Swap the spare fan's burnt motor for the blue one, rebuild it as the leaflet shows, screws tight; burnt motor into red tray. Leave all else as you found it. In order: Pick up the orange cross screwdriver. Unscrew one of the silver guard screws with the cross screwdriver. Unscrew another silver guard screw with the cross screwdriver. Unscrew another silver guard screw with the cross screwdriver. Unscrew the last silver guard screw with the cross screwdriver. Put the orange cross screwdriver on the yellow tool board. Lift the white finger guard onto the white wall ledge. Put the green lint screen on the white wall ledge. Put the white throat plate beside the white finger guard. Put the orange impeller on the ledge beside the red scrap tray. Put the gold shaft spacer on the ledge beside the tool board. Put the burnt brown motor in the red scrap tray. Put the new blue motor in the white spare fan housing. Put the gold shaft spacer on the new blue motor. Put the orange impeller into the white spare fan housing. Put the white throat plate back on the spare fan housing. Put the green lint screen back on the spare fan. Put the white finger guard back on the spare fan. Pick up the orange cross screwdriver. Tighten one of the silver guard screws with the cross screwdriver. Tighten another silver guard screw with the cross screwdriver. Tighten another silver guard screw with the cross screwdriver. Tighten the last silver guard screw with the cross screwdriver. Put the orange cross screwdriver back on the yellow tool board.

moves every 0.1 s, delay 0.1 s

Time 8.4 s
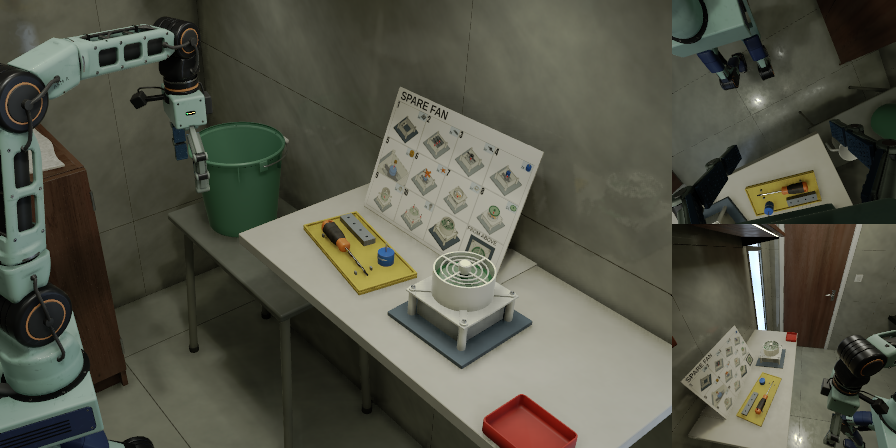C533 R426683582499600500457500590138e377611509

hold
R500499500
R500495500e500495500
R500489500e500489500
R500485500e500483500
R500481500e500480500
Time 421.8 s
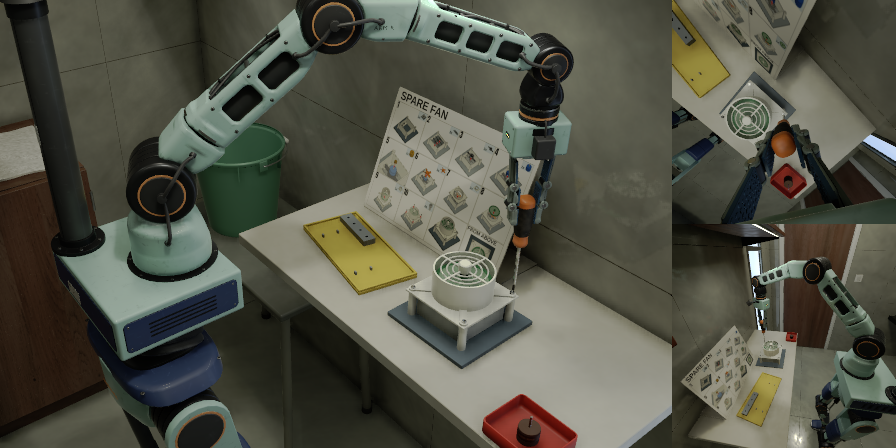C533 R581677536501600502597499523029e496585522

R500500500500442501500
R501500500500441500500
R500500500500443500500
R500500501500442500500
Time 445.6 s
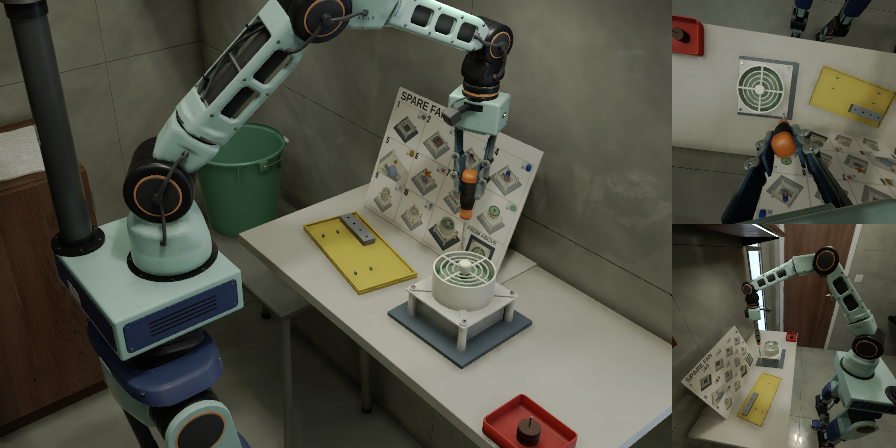C533 R561677562498600501419498559029e490579519

R499502501500558500500e495497509
R500502501500558501500
R500502501501559501500
R499502501500559500500
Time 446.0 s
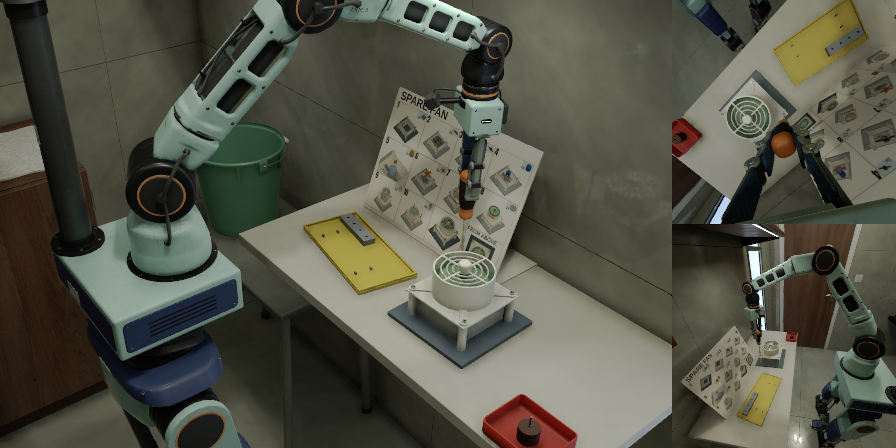C533 R561678562498600501496499600029e488577524

R499502501500559500500
R500502501500559500500
R500502500501559500500
R499502501500559500500
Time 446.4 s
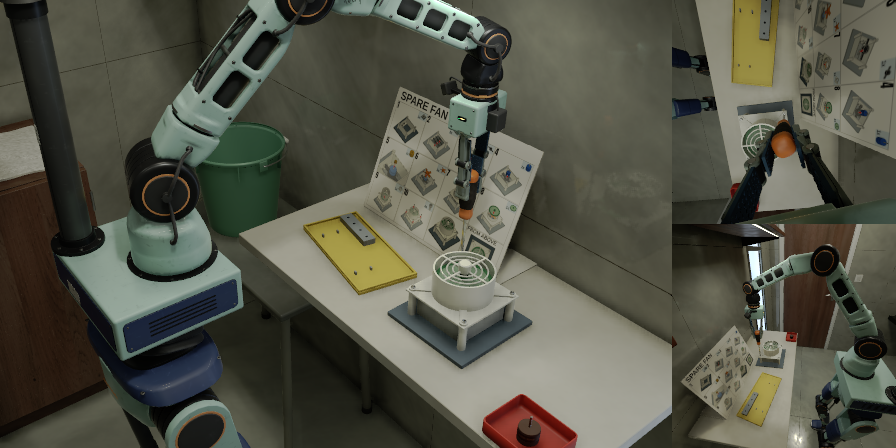C533 R561678562499600502575499566029e485576529

R499502501500558500500
R500502501500559500500e495500511
R500502501500558500500
R499502501500558500500
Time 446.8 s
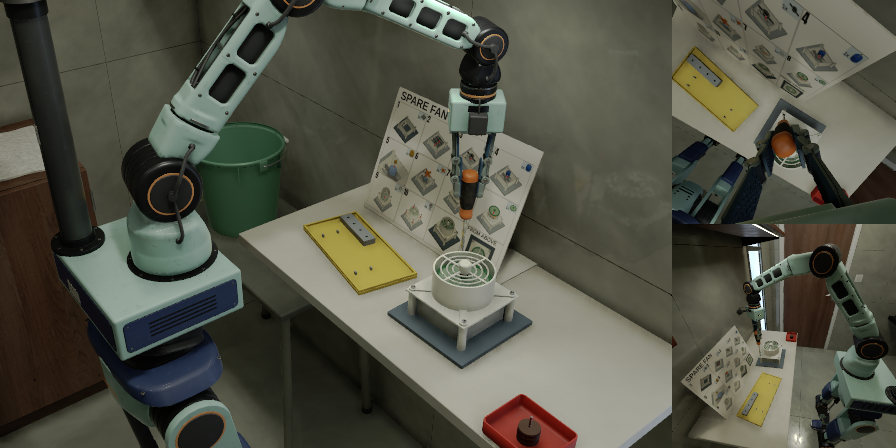C533 R560678562500600502598500482029e482576534

R499501501500554500500
R499498501500531500500
R500494501500502500500
R500494500500473500500
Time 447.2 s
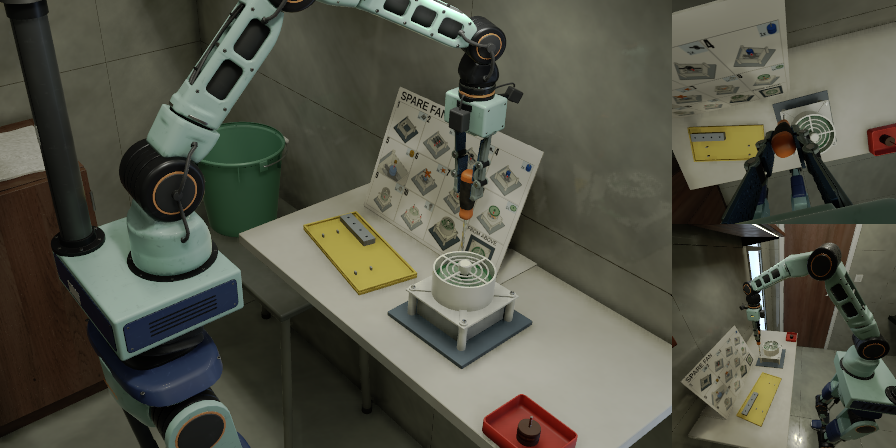C533 R560678562501600501562500422029e480576539

R500498500500452500500
R501500499500443500500
R501499500500443500500
R500499500500442500500
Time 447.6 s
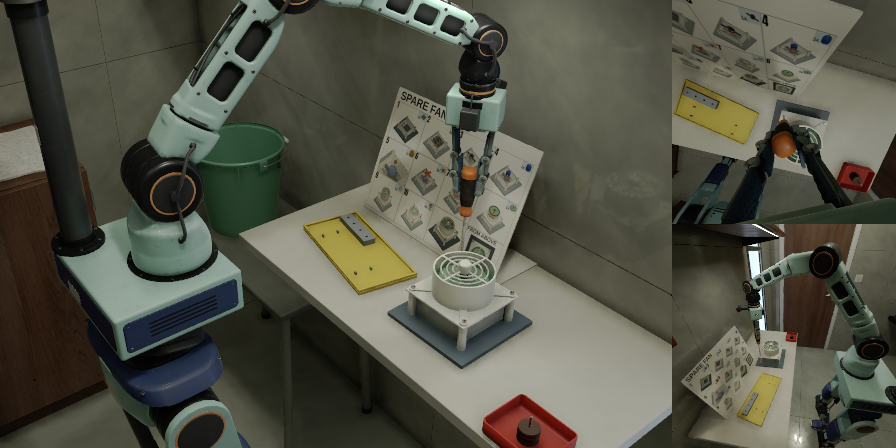C533 R560676562501600502596500472029e481576535

R500500500500442500500e507500484
R501500500500442500500
R501500499500442500500
R500500500501442500500
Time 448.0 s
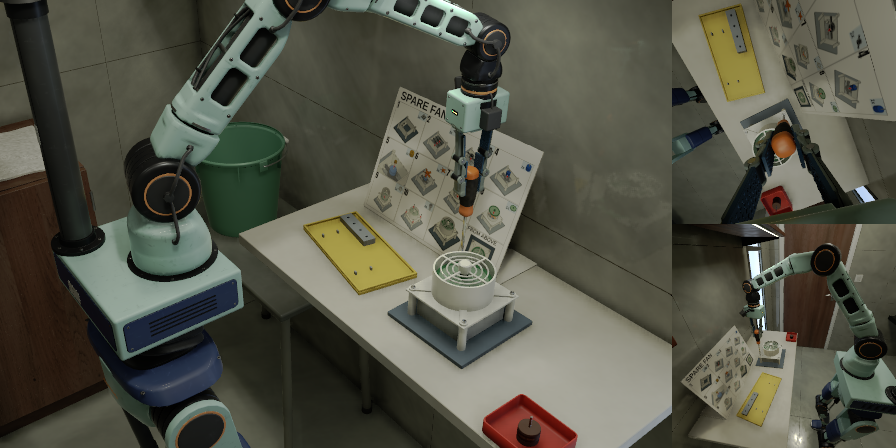C533 R561676562500600502582499557029e484576529

R499500501500442500500
R500500500500442500500
R500500501500442500500
R500500500500442500500
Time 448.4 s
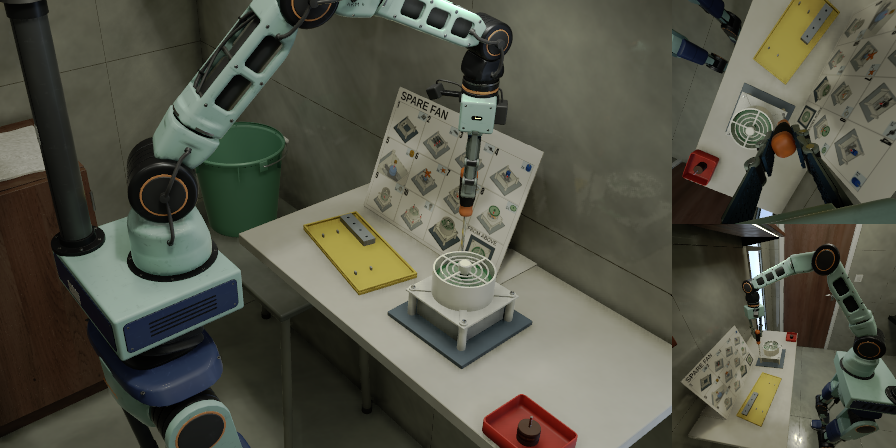C533 R560676562498600502508498600029e486577525

R500500500500442500500
R500500500500441500500e507504487
R500499500500442500500
R500499500500442500500
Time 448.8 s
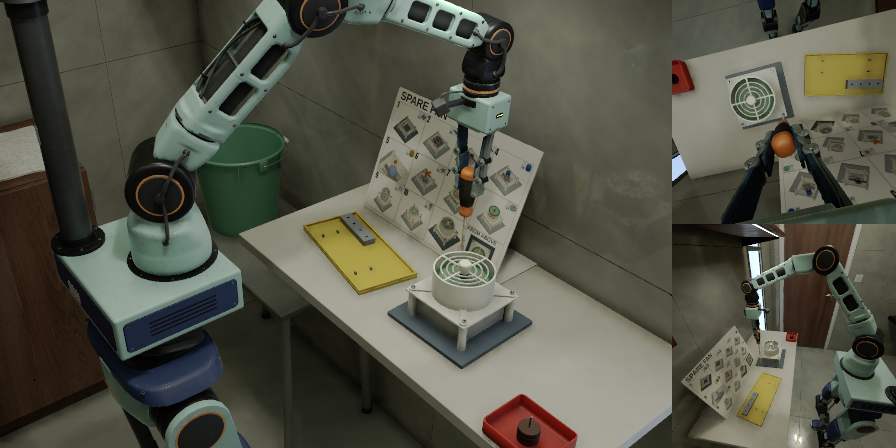C533 R560676562498600501428498569029e489578520

R499500500500442500500
R499501500500443500500
R500500500500442500500
R500499500500442500500e506505485
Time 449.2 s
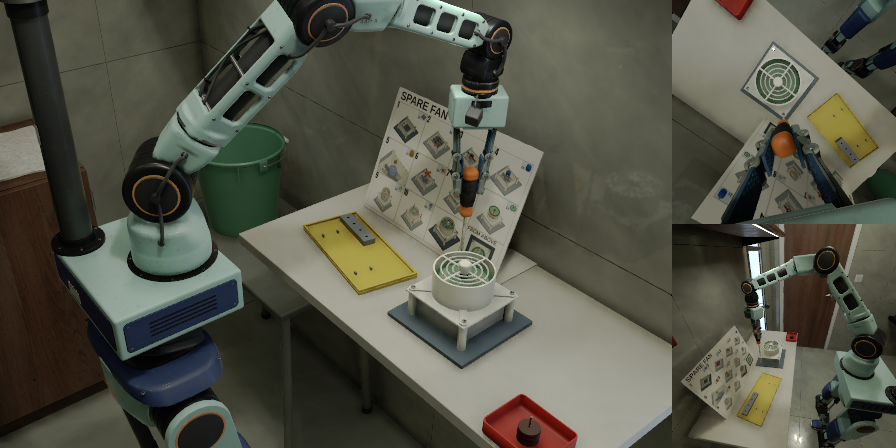C533 R560676562498600500401498488029e492580515

R500500500500442499500
R500500500500442500500
R499500500500442500500
R500500499500442500500
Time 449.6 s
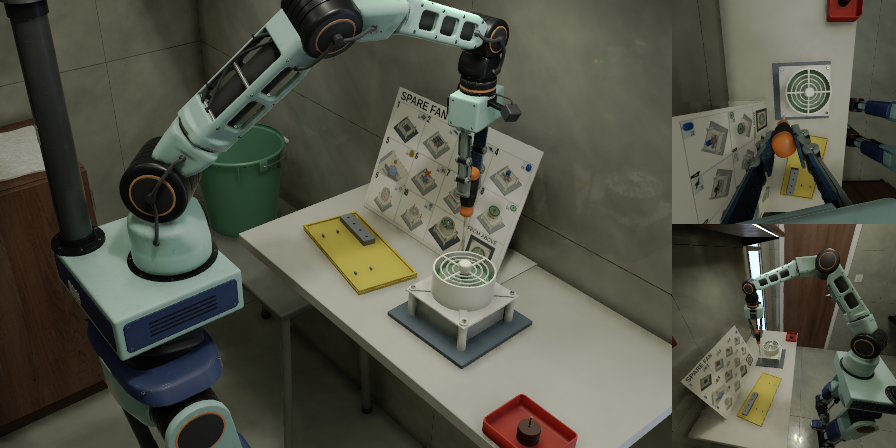C533 R560676562500600499447500415029e494582509

R500500499500443500500
R500500500500443500500e509511483
R500500500500446500500
R500500499500467500500
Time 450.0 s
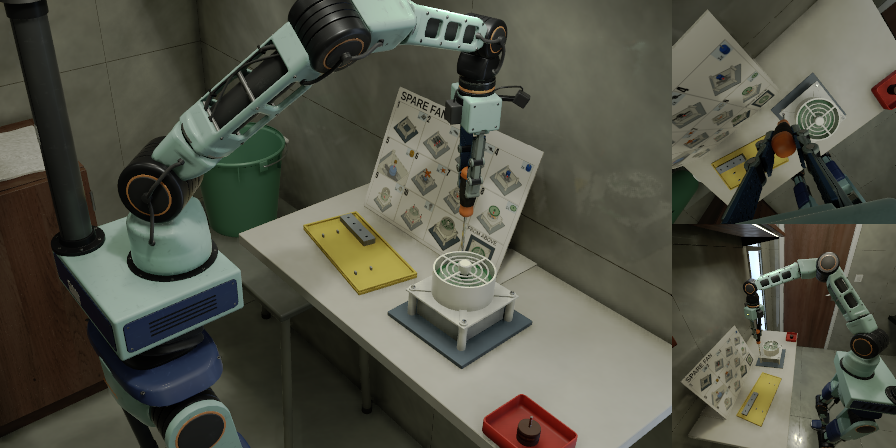C533 R560676562501600500533500405029e497585503

R500500500501489500500
hold
R500500500500500501500
hold
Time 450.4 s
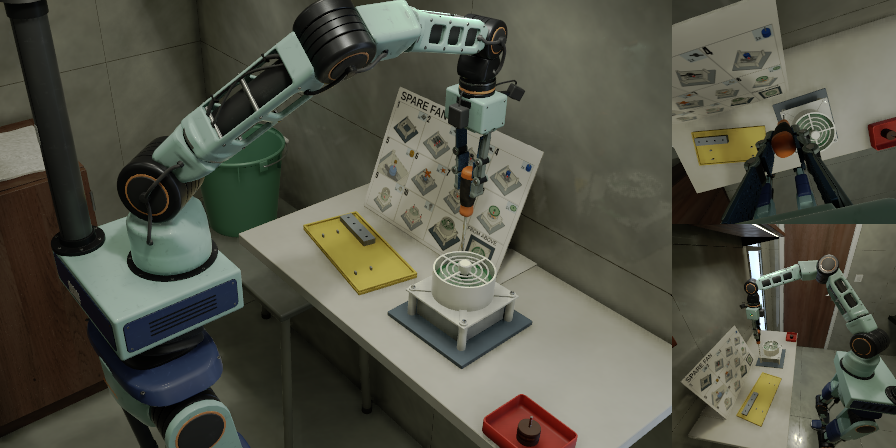C533 R560676562501600502559501419029e498587500

hold
R500503500500500499500
R500507500500504499500
R500505500500525500500
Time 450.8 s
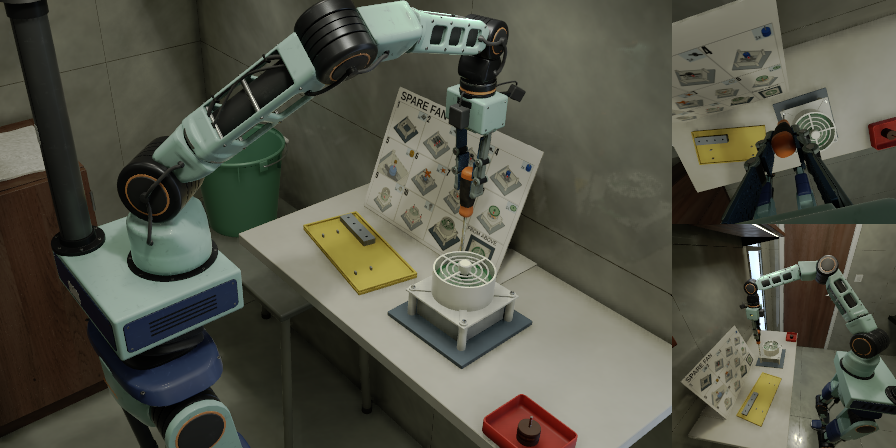C533 R560676562501600501559501419029e498587500

R500502500500547500500
R499502501500556500500
R499502501500559500500
R500502501500559500500
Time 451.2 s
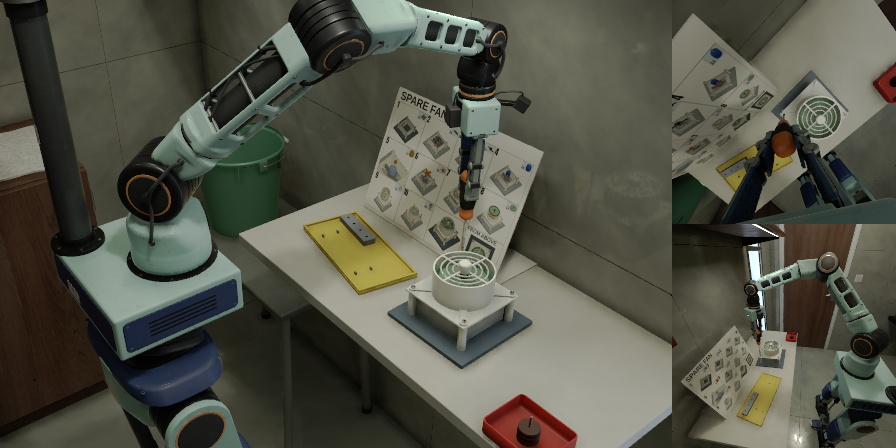C533 R560677562501600501504501400029e496584504

R500502501500559501500
R500502501500558501500
R500502501500559500500e496497512
R500502501500559500500
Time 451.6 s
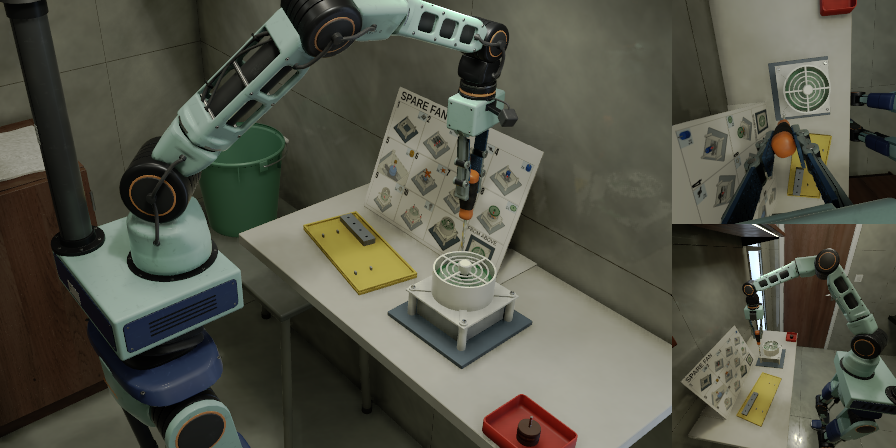C533 R560677562500600500424500435029e493581511

R501502500500559500500
R501502500500558500500
R500502500500559500500
R500502500500559500500
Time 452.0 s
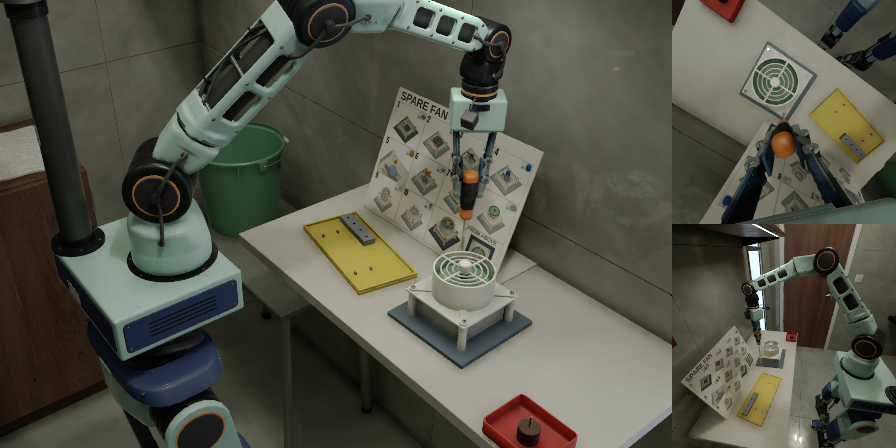C533 R560678562499600500402499518029e491580517

R500502501500559500500
R500502501500558500500
R500502501500558500500
R500502500501559500500
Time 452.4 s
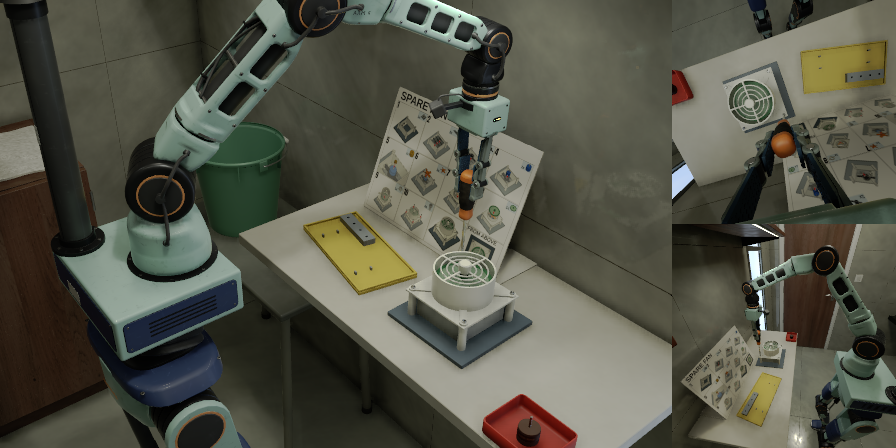C533 R560678562498600501453499588029e488578522

R500502500501559500500e495497508
R500502501500559500500
R500502501500559500500
R500502501500559500500
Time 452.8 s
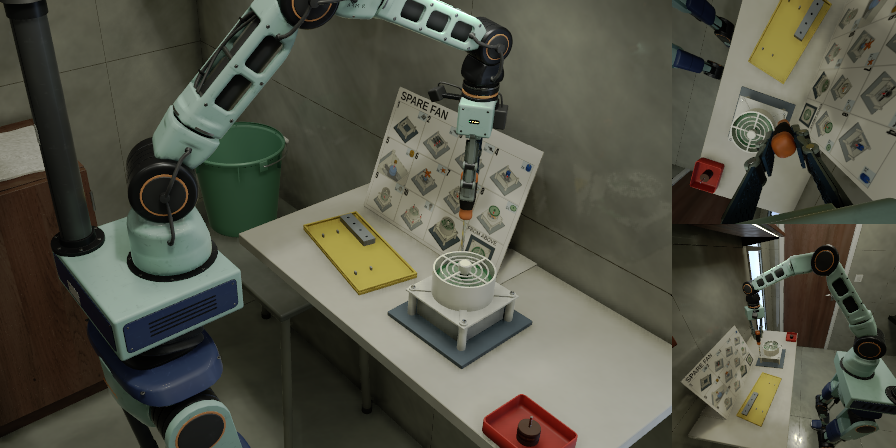C533 R561678562499600502539499592029e486577527

R499502500501558499500
R499502501500559499500
R500502501500559500500
R500502501500558500500
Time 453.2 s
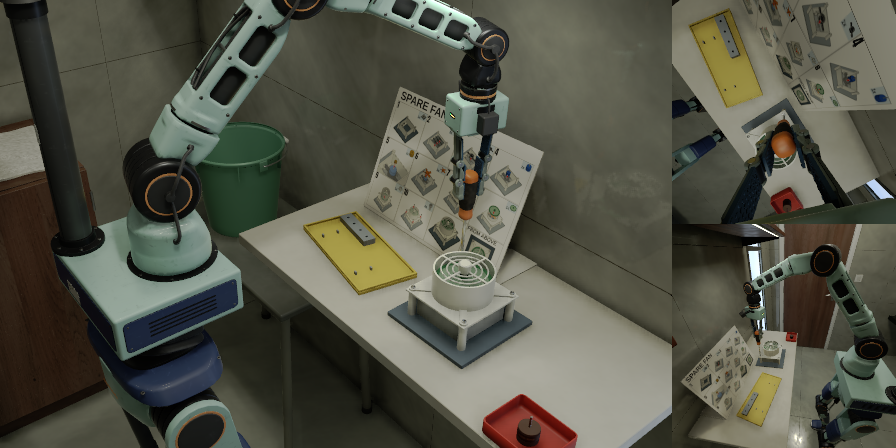C533 R560678562500600502597499526029e483576532

R500502500500558500500
R500502501500558500500e495501511
R500501501500555500500
R499498501500531500500
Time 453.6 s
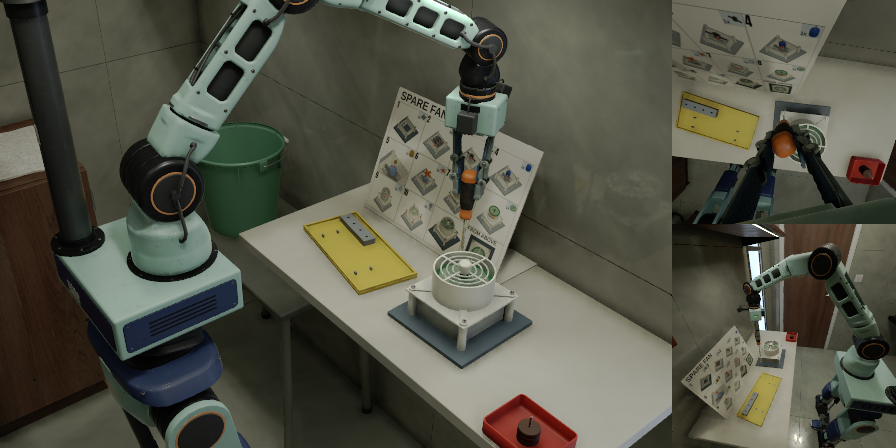C533 R560678562501600501581500441029e481576538

R499494501500502499500
R500494500500472500500
R500498499500452500500
R501500499500444500500
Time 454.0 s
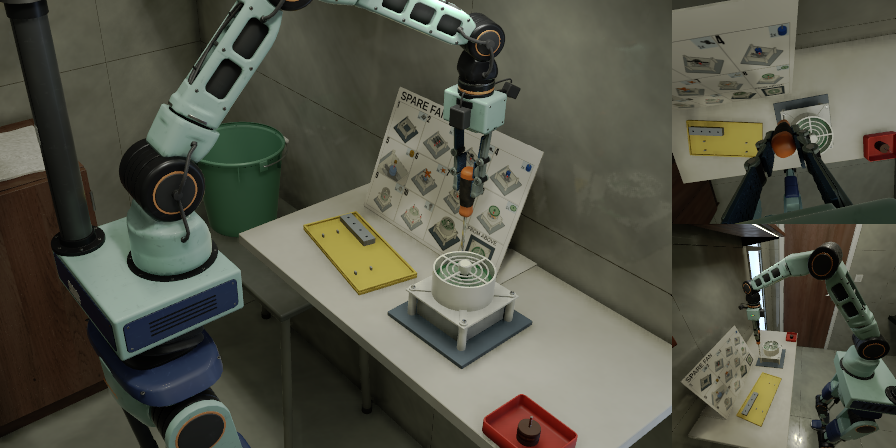C533 R560676562501600501576500435029e480576538

R501499500500442500500
R500499500500442500500
R500500500500442500500
R500500500500442500500
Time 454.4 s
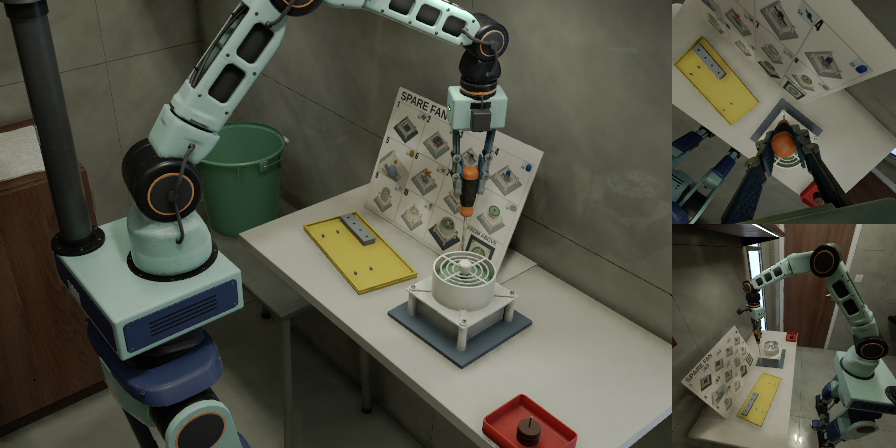C533 R560676562500600502599499516029e482575533

R501500500500442500500e508502486
R501500500500442500500
R500500500500442500500
R499500501500442500500
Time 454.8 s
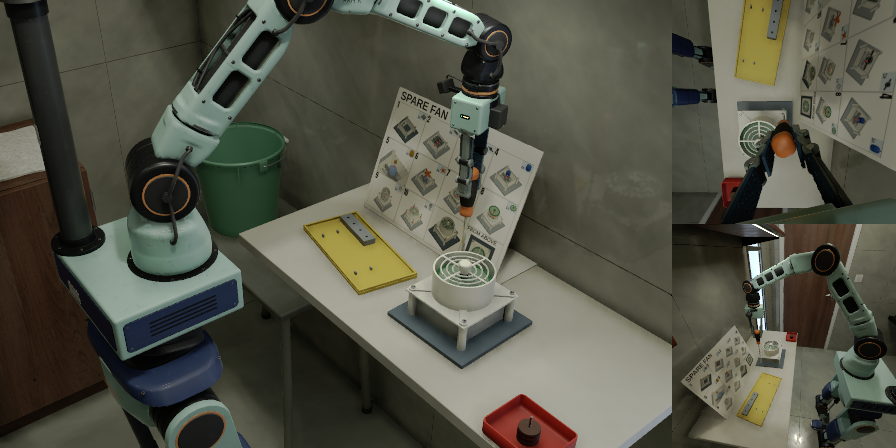C533 R561676562499600502550499587029e485576527

R500500501500443500500
R500500500500442500500
R500500500500442500500
R500500500500441500500e507504487
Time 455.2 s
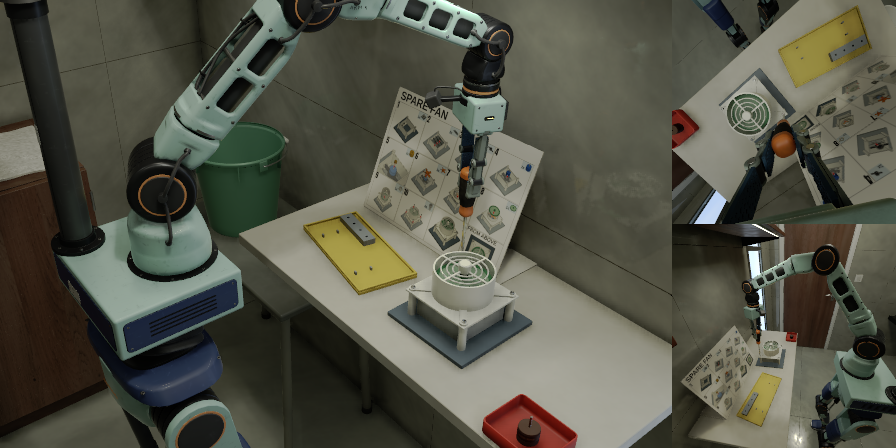C533 R561676562498600501465498594029e488577523

R500499500500442500500
R500499500500442500500
R499500501500442500500
R499501501500442500500
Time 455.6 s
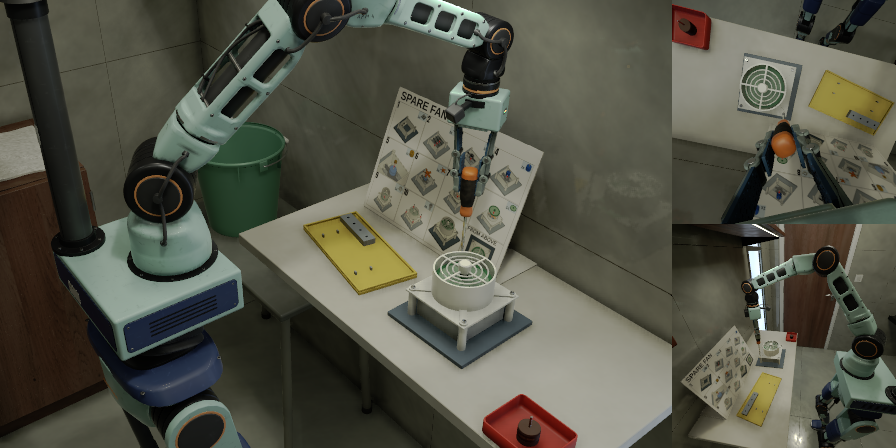C533 R561676562498600500405498531029e490579518

R500500500500441499500e506504486
R500499499500442499500
R499500499500442500500
R499500500500442500500
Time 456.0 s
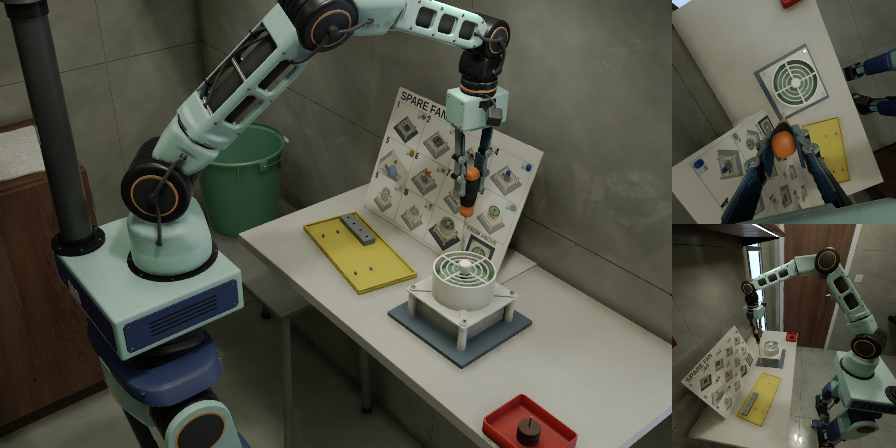C533 R560676562500600500416500446029e492580512

R500500500500442500500
R500500499500443500500
R500500500500443500500e508509484
R500500500500442500500
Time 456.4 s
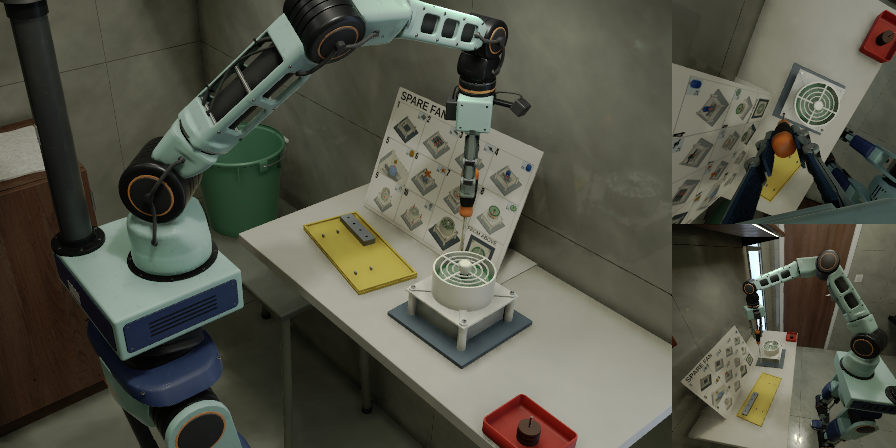C533 R560676562501600500489500401029e495583507

R500500499500445500500
R500500500500466500500
hold
hold
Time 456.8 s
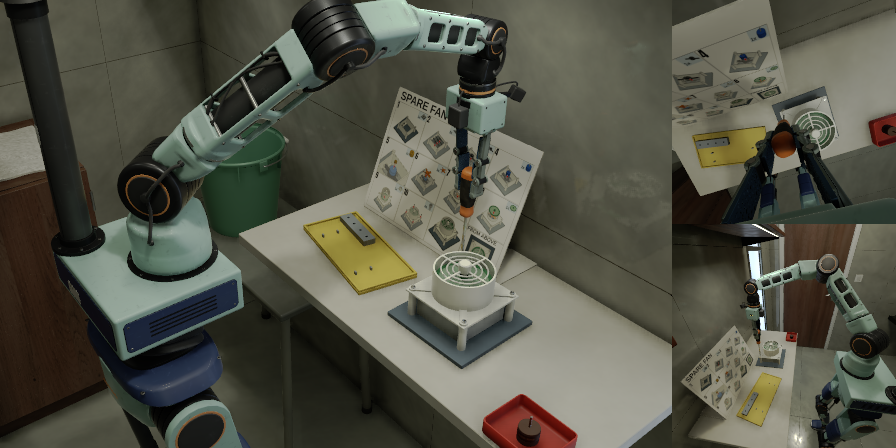C533 R560676562501600501558500418029e498586501

R500500500500500500500
hold
hold
R499504500
R499507500500504500500
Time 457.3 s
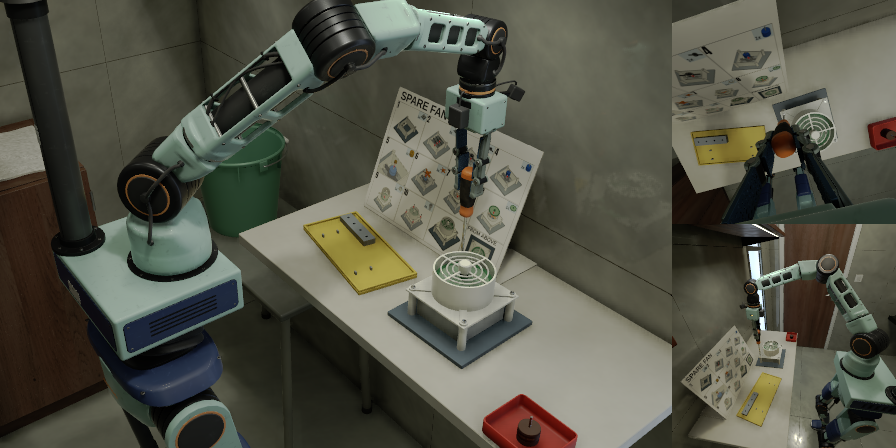C533 R560676562501600501559500419029e498586501

R500505500500524500500
R500502500500546500500
R500502501500557500500
R500502501500559500500
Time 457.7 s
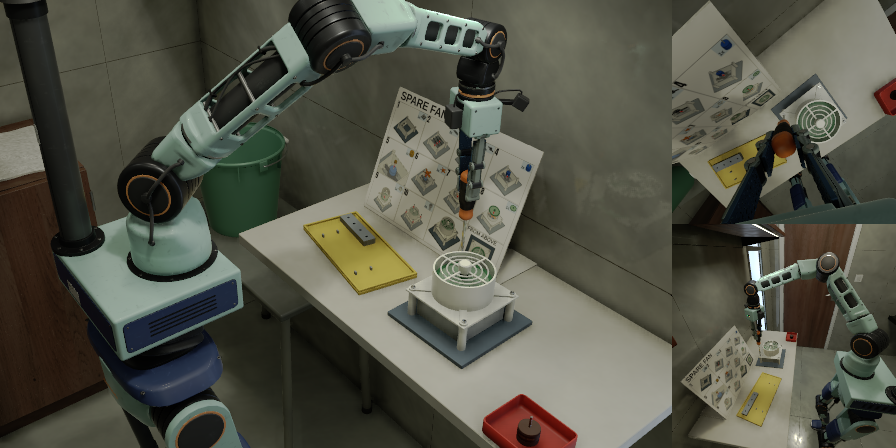C533 R560678562501600501516501401029e497585504

R500502501500559500500e496495513
R501502501500559500500
R501502500500559500500
R501502500500560500500
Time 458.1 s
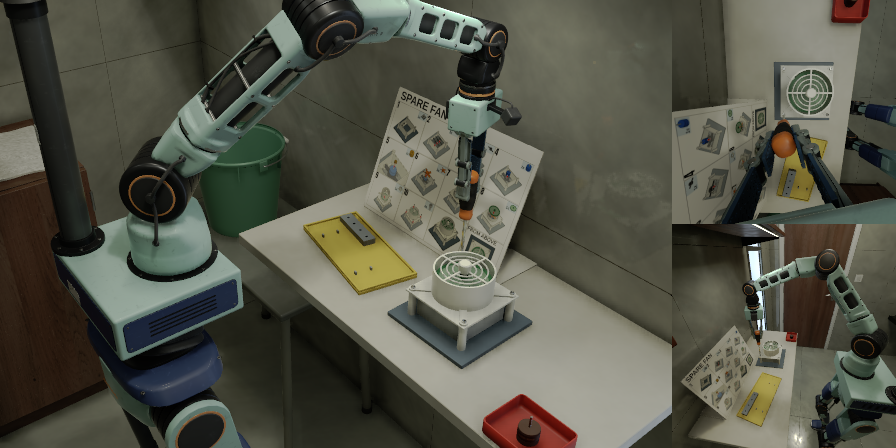C533 R560678562500600500433500426029e494582510

R500502500500559500500
R500502501500559500500
R500502501500559500500
R500502500500559500500
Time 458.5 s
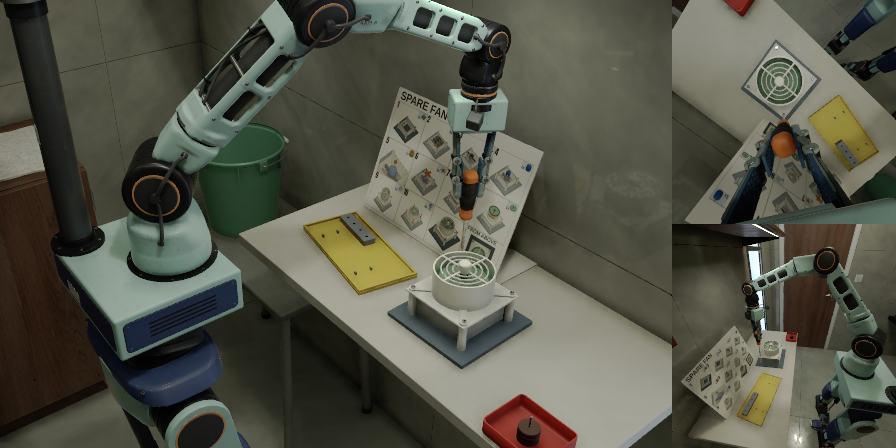C533 R560678562499600500400499506029e492580516

R500502500500559500500
R500502500500560501500
R500502500500560501500
R500502500500559500500e496498509
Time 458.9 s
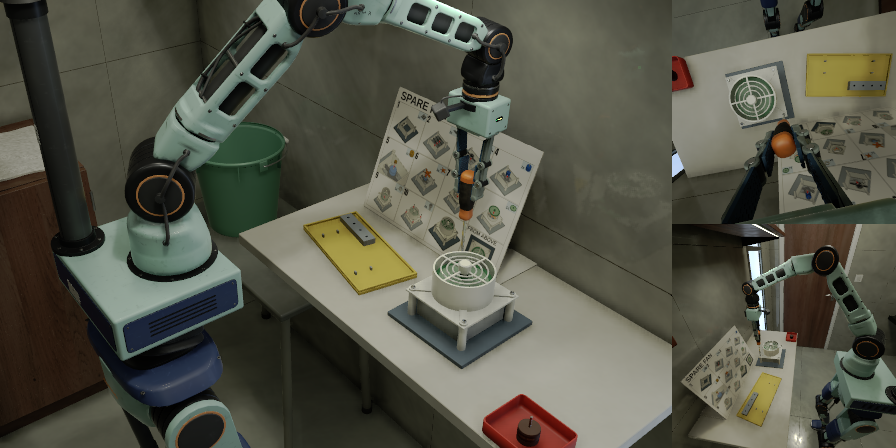C533 R561678562498600501443498582029e489578521

R500502501500560500500
R500502500500559500500
R500502500500559500500
R500502500500560500500
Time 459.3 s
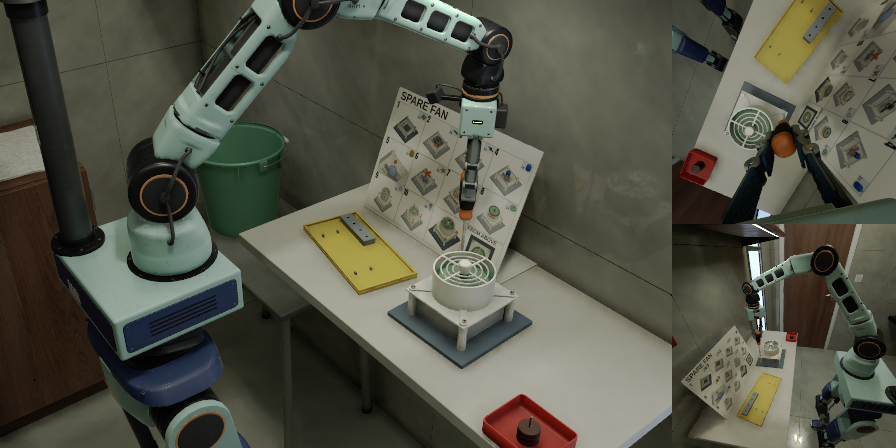C533 R561678562499600502529499596029e487577526

R500502500500559500500
R499502501500559500500
R499502501500559500500
R500502501500558500500
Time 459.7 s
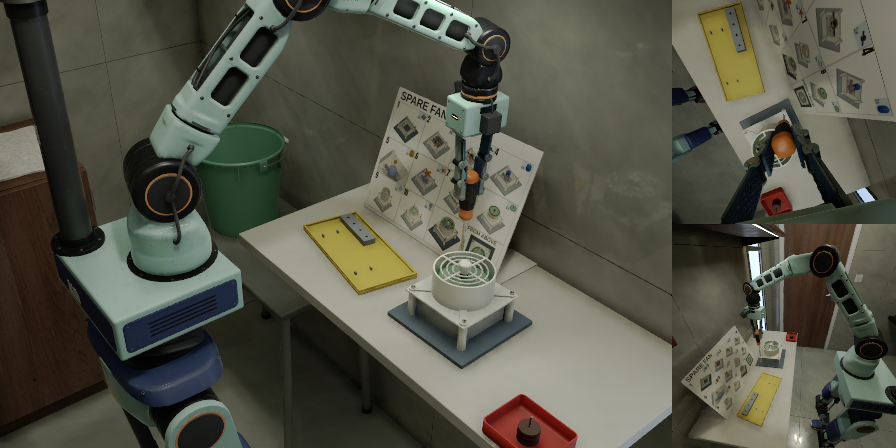C533 R560678562500600502593499537029e484576531

R500502501500560500500
R499502501500560500500
R499502501500560500500e495500511
R500501501500555500500
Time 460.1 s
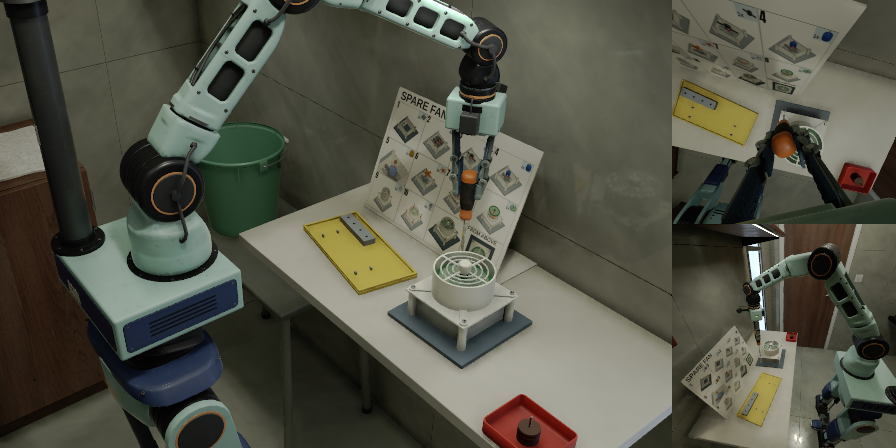C533 R560678562501600501587500451029e481576538

R500498500500531500500
R500494500500502500500
R500494500500473500500
R500498499500451500500
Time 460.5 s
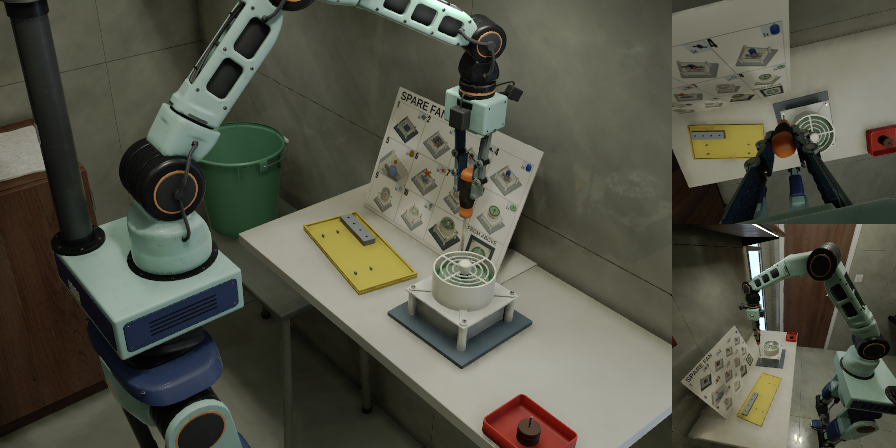C533 R560677562501600501569500428029e480576540

R501500500500443500500
R501499500501443500500
R500499500501443500500
R500499500500442500500
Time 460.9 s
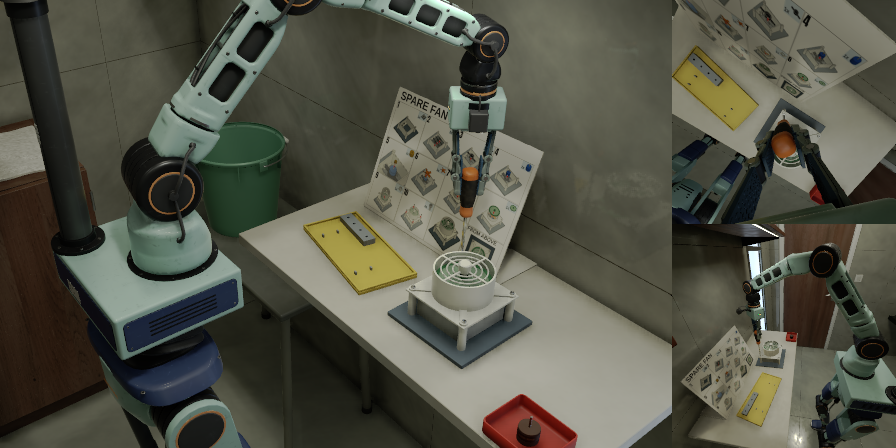C533 R560677562500600502600500504029e482576535

R500500500500441500500
R501500500500442500500
R501500500500442500500
R500500500500442500500e507503486
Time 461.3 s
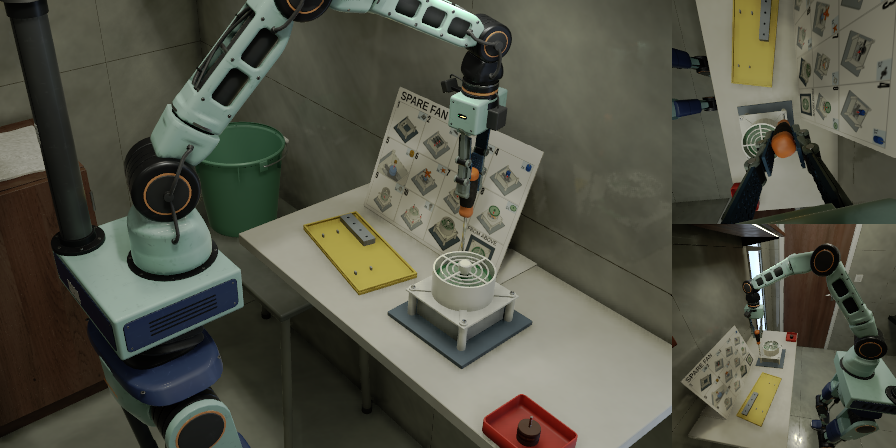C533 R561676562499600502559499581029e484576530

R499500500500442500500
R500500500500442500500
R500500501500442500500
R500500501500442500500
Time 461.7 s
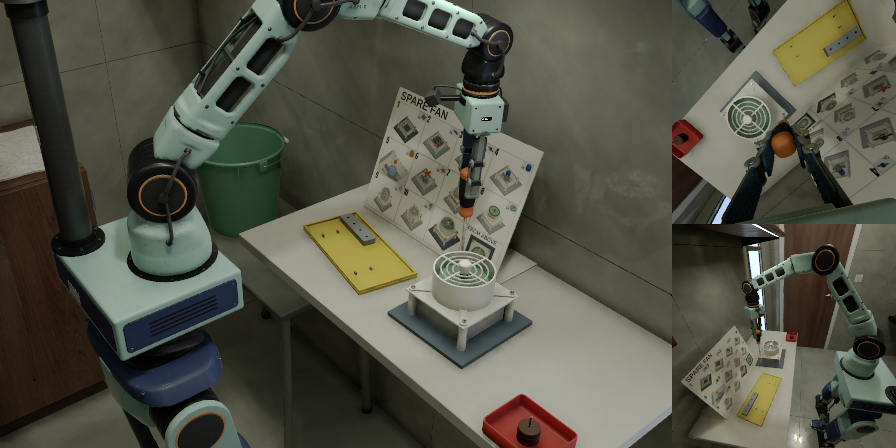C533 R561676562498600501474498597029e487577524

R500500500500442500500
R500499500500442500500
R500499500500442500500e506503486
R499500500500443500500
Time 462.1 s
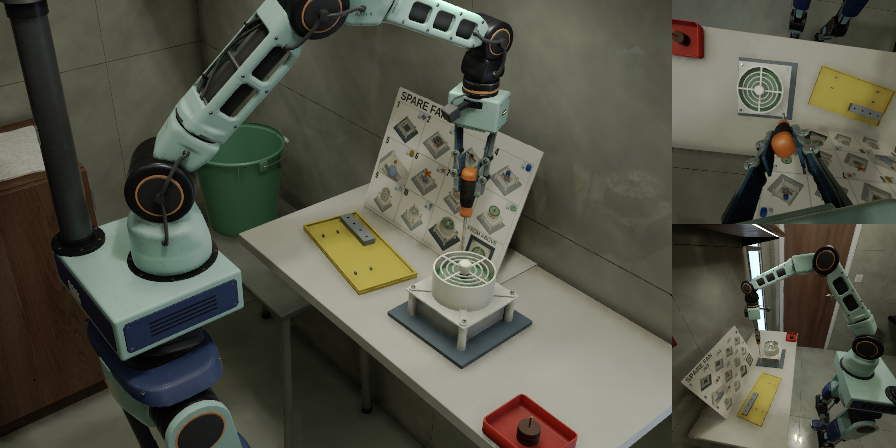C533 R561676562498600500409498542029e489578520

R499501500500442500500
R500500500500442500500
R500499500500442500500
R499500500500442500500
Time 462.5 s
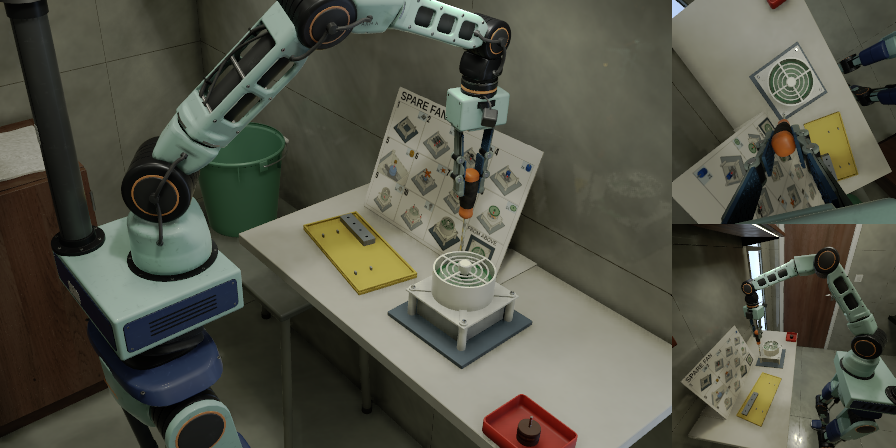C533 R560676562499600500410499455029e492580514

R499501500500442500500
R500500500500442500500e507507484
R500500499500443500500
R500500499500443500500
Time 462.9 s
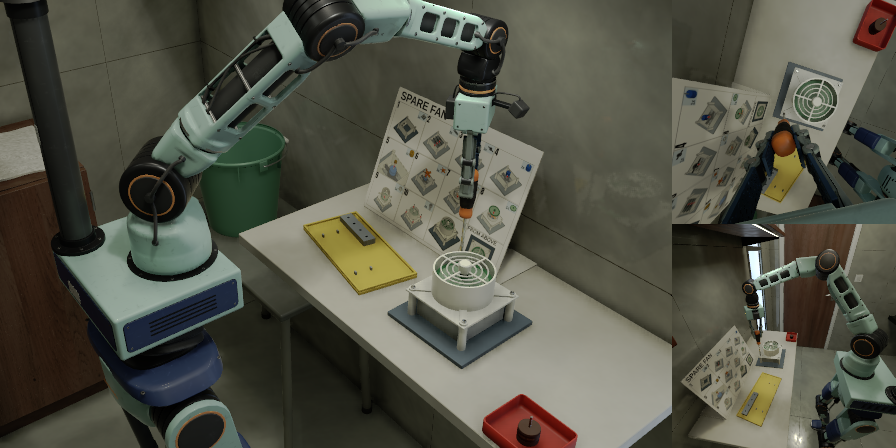C533 R560676562500600500478500402029e494582509

R500499500500442500500
R500500500500446500500
R500500499501467500500
hold
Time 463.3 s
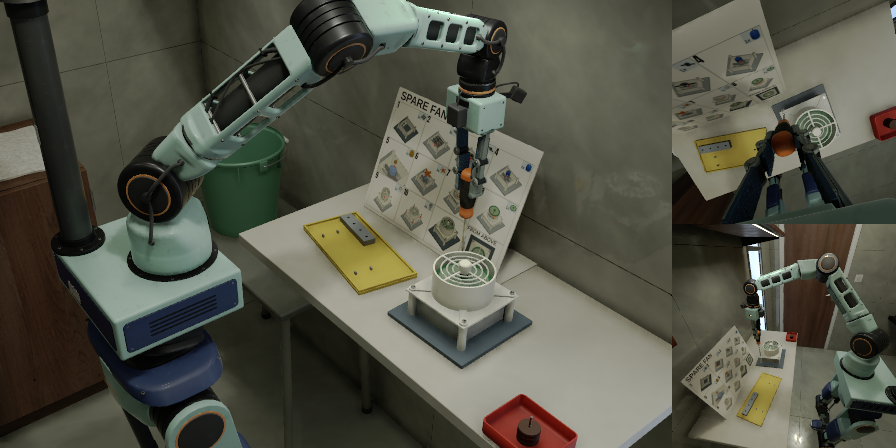C533 R560676562501600501556500417029e497585503

R500499500500498500500
R500500501
hold
hold
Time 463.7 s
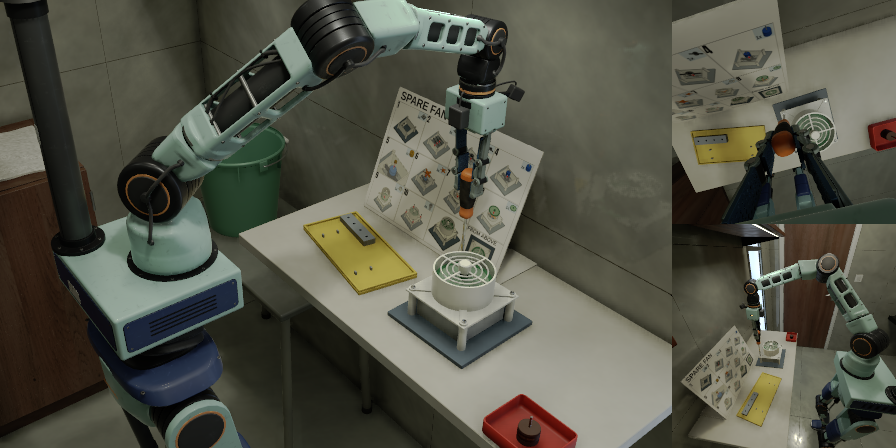C533 R560676562501600501560500420029e497586501

hold
R500504500
R500507500500504500500
R500505500499525500500
R500504500499547500500e496495511
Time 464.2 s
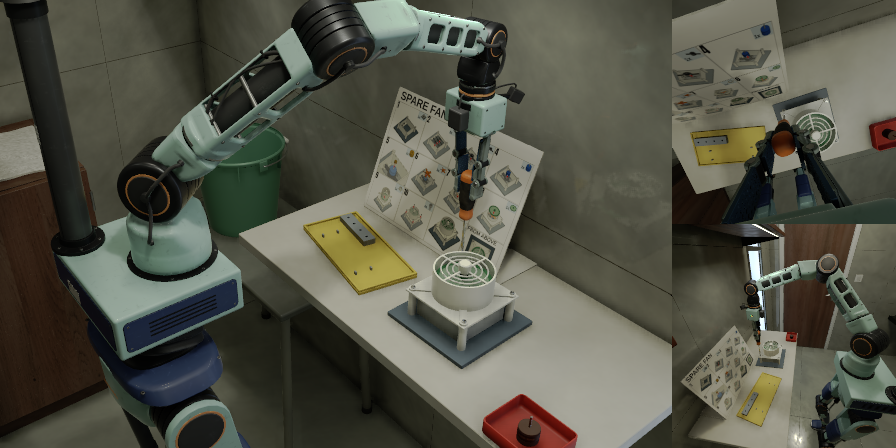C533 R560677562501600502558501418029e498586502

R500504500500558500500
R500504500500559500500
R500504501500560501500
R500504501499559501500
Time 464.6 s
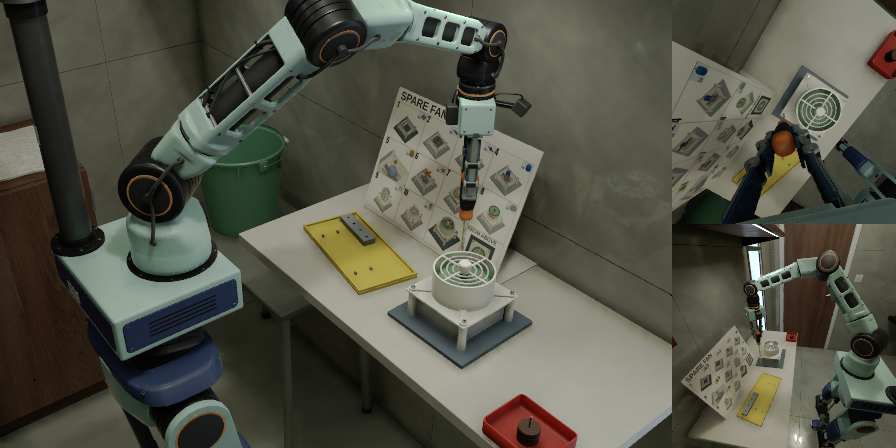C533 R560677562501600501482501402029e495583507

R500504501500559500500
R500504500500560500500
R500504500500560500500
R500504500500560501500
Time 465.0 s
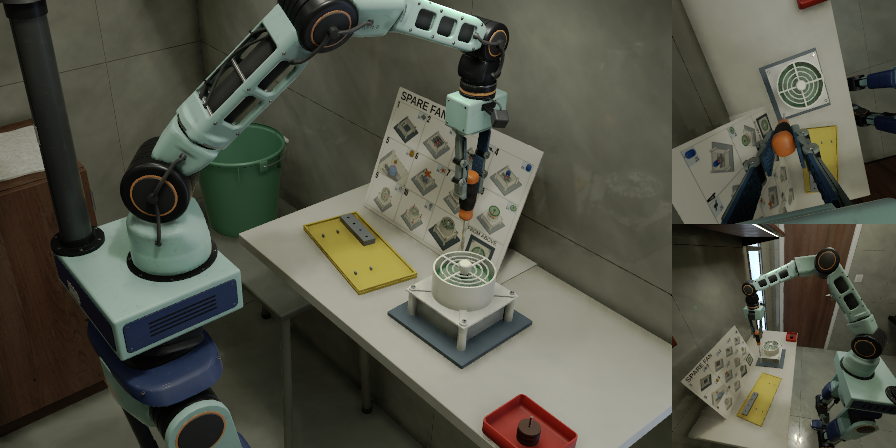C533 R560677562500600500412500452029e492580514

R500504500500560500500
R500504500500560500500e497498510
R500504500500559501500
R500504500500559501500
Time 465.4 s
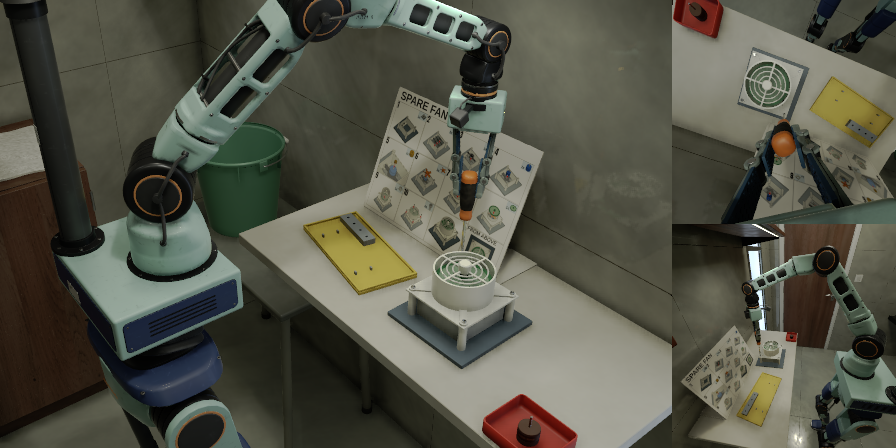C533 R560677562499600500408499539029e490579519

R500504501500559500500
R499504501500560500500
R500504500500559500500
R500504500501559500500
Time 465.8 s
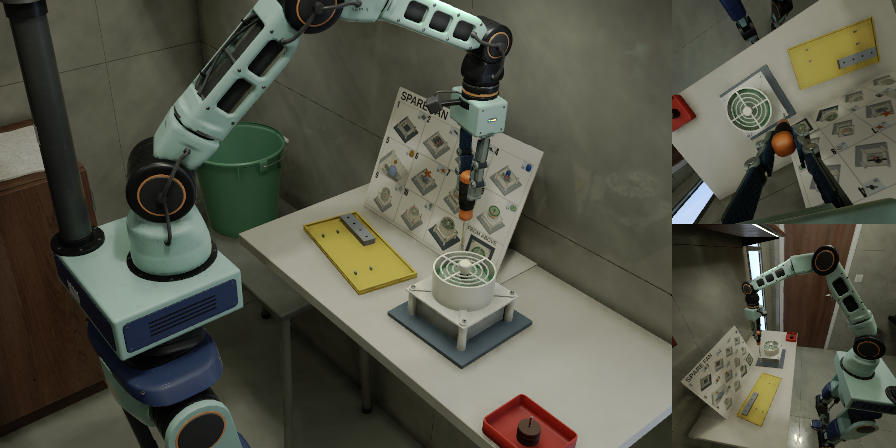C533 R560678562499600501473499596029e488577524

R500504500501559500500
R500504501500560500500
R500504501500560500500
R500504501500560500500
